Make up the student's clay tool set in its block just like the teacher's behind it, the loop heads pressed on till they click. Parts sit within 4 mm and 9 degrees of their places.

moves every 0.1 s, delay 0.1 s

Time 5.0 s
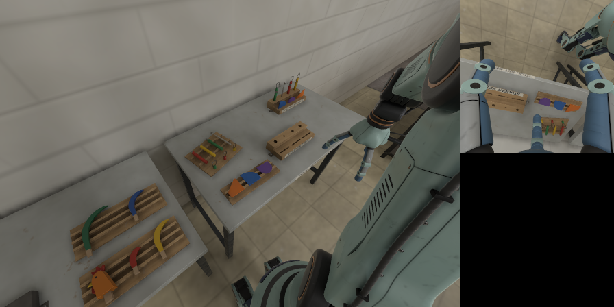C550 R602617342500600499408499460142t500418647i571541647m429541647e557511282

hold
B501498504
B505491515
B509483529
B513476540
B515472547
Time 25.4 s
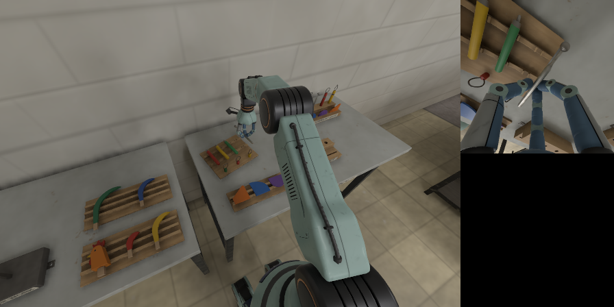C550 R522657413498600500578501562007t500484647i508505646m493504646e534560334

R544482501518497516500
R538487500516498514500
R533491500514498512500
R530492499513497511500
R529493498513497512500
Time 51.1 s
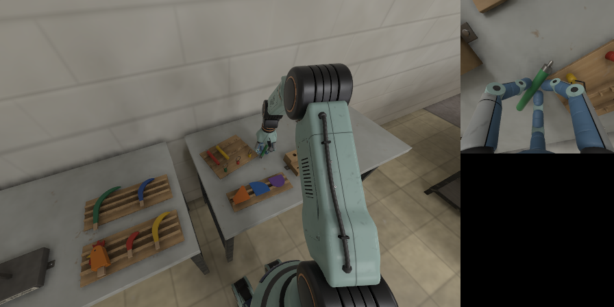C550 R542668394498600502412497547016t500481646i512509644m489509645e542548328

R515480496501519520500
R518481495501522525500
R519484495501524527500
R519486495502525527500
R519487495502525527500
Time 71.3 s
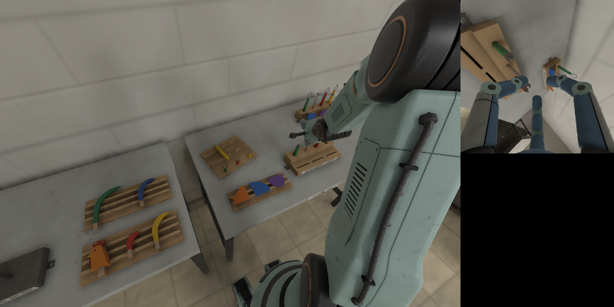C550 R583633389516573566525432569036t500474647i522513646m477513646e554518297

R459504508483473482500
R460506507483473485500
R459508507482471487500
R457509507482469489500
R457510508481468491500
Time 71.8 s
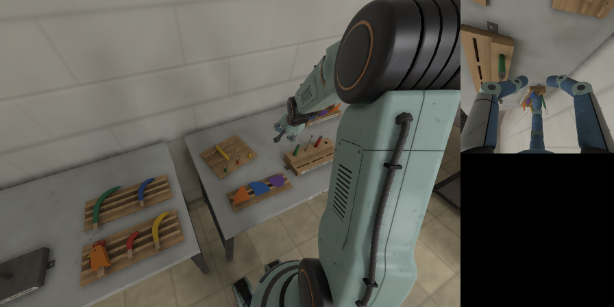C550 R561635393512588547465460585036t500474647i522513646m477513646e546520301

R458511508481467494500
R458513508482465497500
R458514508483464499500
R459514508485464502500
R458515508486463505500
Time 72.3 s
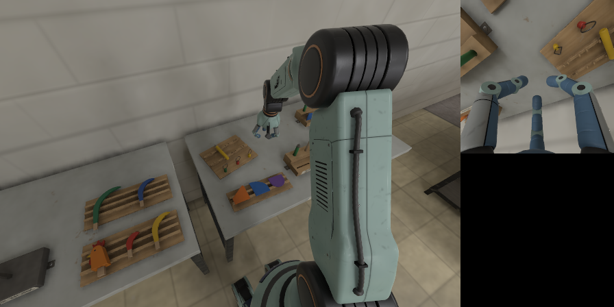C550 R537642396501598519416490554036t500474647i522513646m477513646e540530313

R459517508487464508500
R458518508489464510500
R458519507491464512500
R457519506493464514500
R458521506495466515500
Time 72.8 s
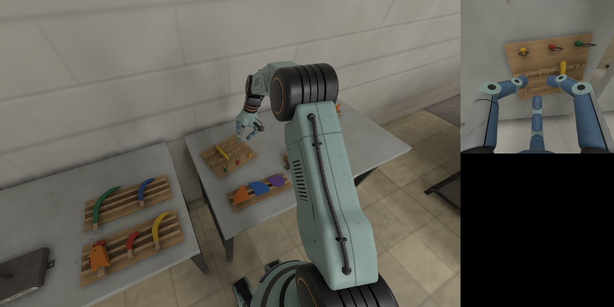C550 R514651399483598489402482492036t500474647i522513646m477513646e535550329

R459522505497468516500
R466521503498475513500
R474519501500483509500
R483514500500491506500
R491509499
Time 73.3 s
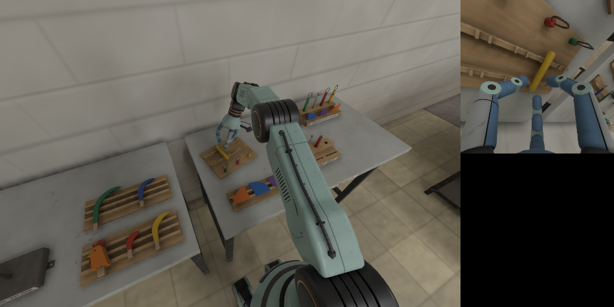C550 R494662401471591471425459448036t500474647i522513646m477513646e529576338

R496506500
hold
hold
R500500500
hold
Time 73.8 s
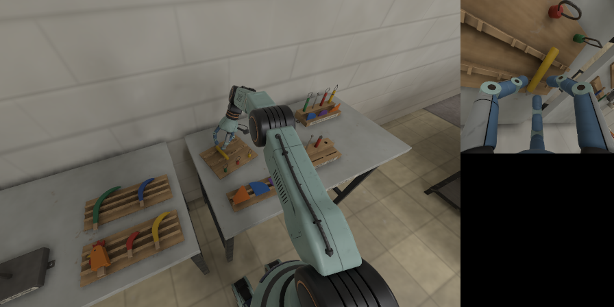C550 R491665401469590470428457446036t500474647i522513646m477513646e528579339

hold
R496507497
R493513494
R492515494
R494512496
R497508498
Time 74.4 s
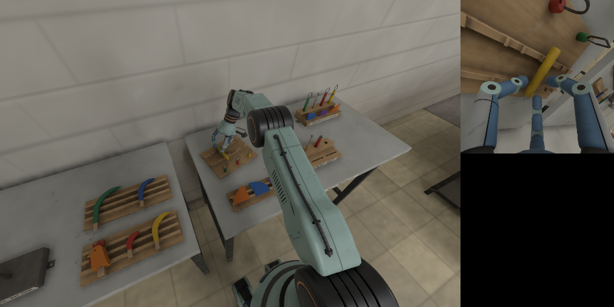C550 R489669399469590470428457446036t500474647i522513646m477513646e526580339

R499503500
R500501500
Rt500505500i497498500m504498500
hold
Rt500505500i497498500m504498500
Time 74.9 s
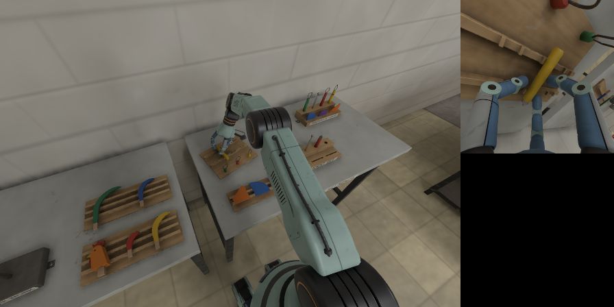C550 R488671398469590470428457446034t500475647i522513646m478512646e526581339

Rt500505500i496498500m504498500
Rt500504500m504498500
Rt500501500i496498500
Rt500503499i499499499m502498499
Rt500506497i495496497m505496497
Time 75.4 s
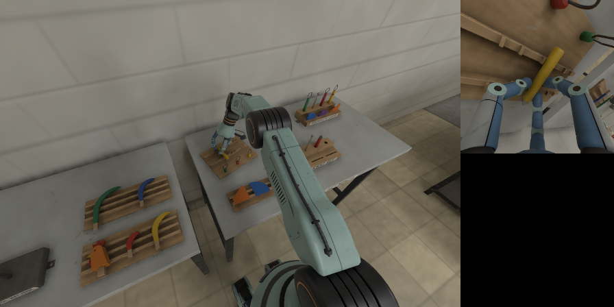C550 R488671398469590470428457446023t500481647i517511647m483510647e526581339

Rt500507497m505496497
Rt500507497
Ri497496499m504496498
Ri498496499m503495498
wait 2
R500497500
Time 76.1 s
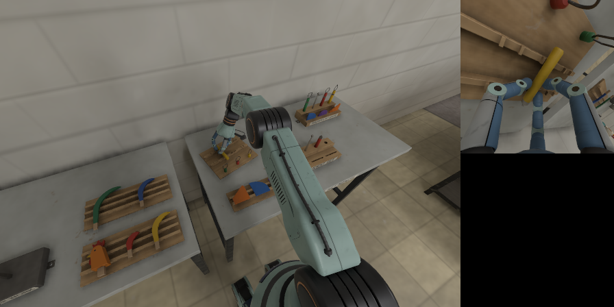C550 R488671398469590470428457446019t500482647i515510645m486510645e526581339

R500494500
R503489501
R508484501501501500500i499496499m502495499
R519475502502503498500
R529467503504505496500
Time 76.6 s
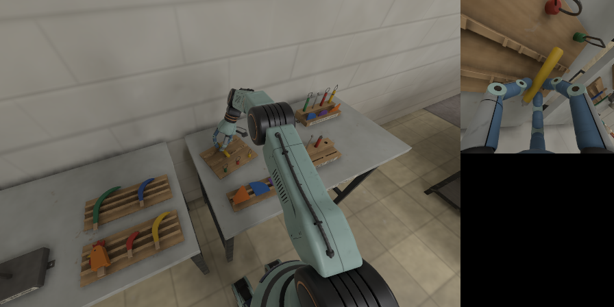C550 R490665398469591471427458446019t500482647i515510645m486509646e527577338

R537464503510509493500
R542466504515512490500
R544468503519513488500m501494498
R546470503521513488500
R547472503523513489500
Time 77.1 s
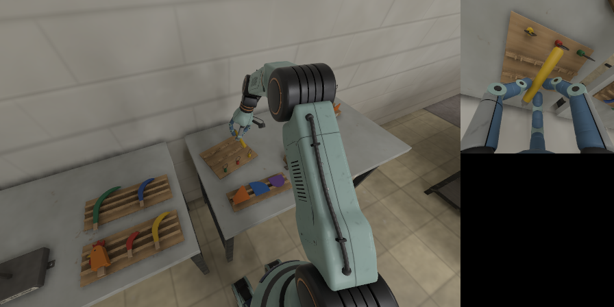C550 R512648401481598501412484455019t500481647i515510645m486509646e534548327

R548474504525512490500
R549476504527510492500i500495499m501496499
R549478504527509493500
R550480503527508496500
R550482503526507497500
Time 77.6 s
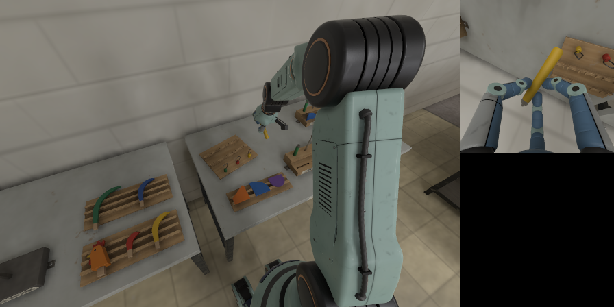C550 R539634405500587549405514473019t500481647i515509645m485509646e541526308

R542487502520506498500
R530492501514503501500
R526495501511502502500
R525495501510502502500
R527495501511503501500
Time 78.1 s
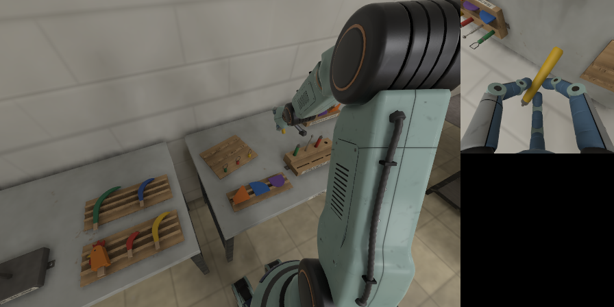C550 R558628406504568573403520487019t500481647i515509645m485509646e547521301

R540495501516503503500
R554495500522503506500
R561497499524503508500
R563500499523503509500
R564503498522501510500
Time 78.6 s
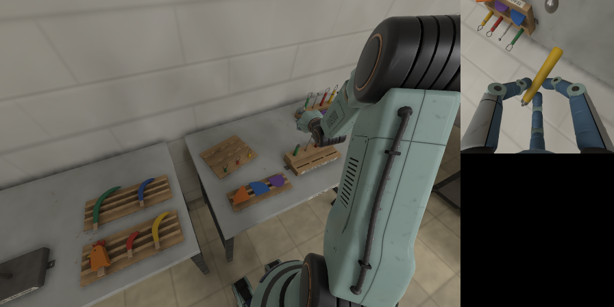C550 R584625406503539592401513498019t500481647i515509645m485509646e558525306

R564506498521500510500
R563510498517501508500
R560515498512501505500
R545527498
R529539498
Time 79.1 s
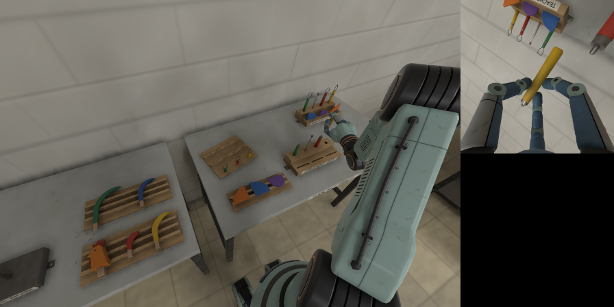C550 R617629406500510599400498501019t500481647i515509645m485509646e585543316

R515540499
R505533499
R501523499
R500513500
R499506500
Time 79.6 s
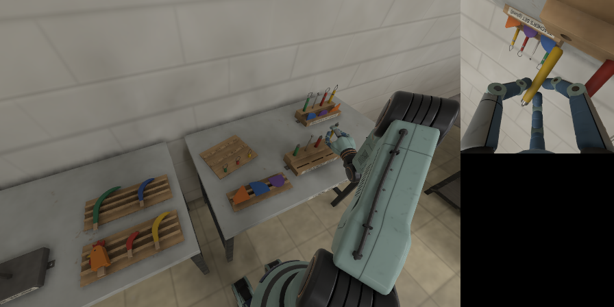C550 R623646405501510599400498501019t500481647i515509645m486509646e595559321

hold
hold
R500500500
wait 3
R500502501501500499500
R499504502502500498500
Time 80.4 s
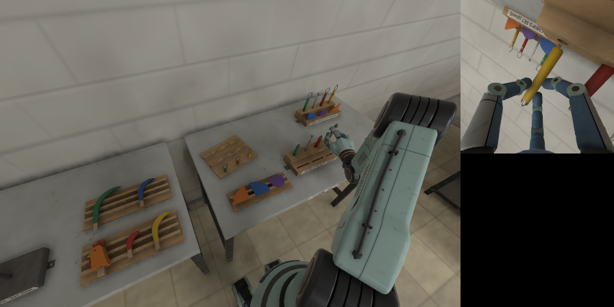C550 R622647405501510599400498501019t500481647i515509645m486509646e595561322

R499505502
R499505501501500499500
R500504500
R500503500
R500503500
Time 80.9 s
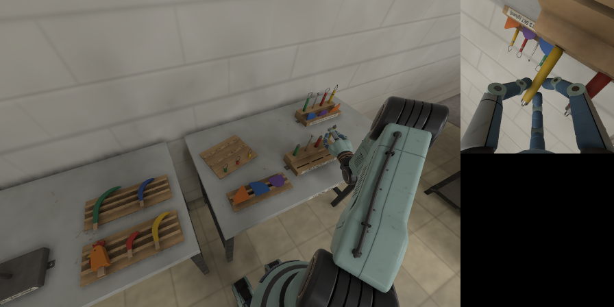C550 R622650406501508600400501501019t500481647i515509645m486509646e595564323

R500503500
R500504499
R500504499
R500505500
R500505500
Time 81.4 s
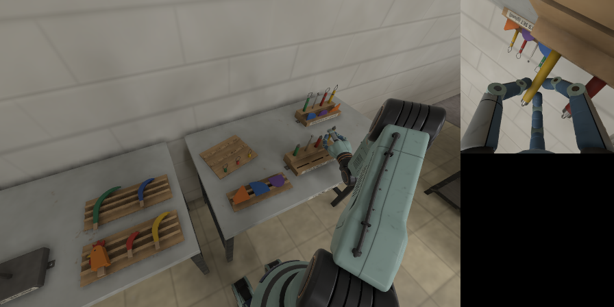C550 R622651405501508600400501501019t500481647i515509645m486509646e596565324

R500505500
R500505501497500500500
R500504501489500500500
R500503500485500500500
R500503500486500501500
